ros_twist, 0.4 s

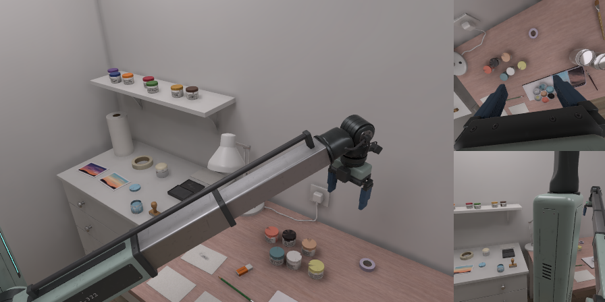R 944 208 342, 3 8 -100, 54 -84 -5, 94. Camera 534 -598 973, 7 87 -48, 99 -11 -5

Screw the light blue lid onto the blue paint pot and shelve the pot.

twist: {linear: {x: -0.179, y: 0.066, z: 0.038}, angular: {x: -0.03, y: -0.45, z: 0.94}}
gripper: {position: 0.094}
